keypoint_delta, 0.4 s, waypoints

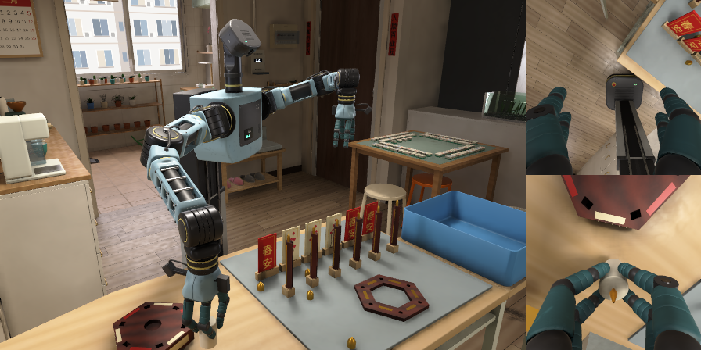R -120 533 645, 0 100 -1, 37 1 93, 9, tips 19 -12 130, 19 13 130, -19 15 131, -19 -15 131. L 293 329 1383, 0 100 0, -37 0 -93, 112, tips 19 66 131, 19 -66 131, -19 -66 131, -19 66 131. Base. Camera 620, 0 32 95, 100 1 0

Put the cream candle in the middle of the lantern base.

R420482538510501506489500493t499507497i500486494m500484494r500515494 L499500500500499500500499500 B500500500
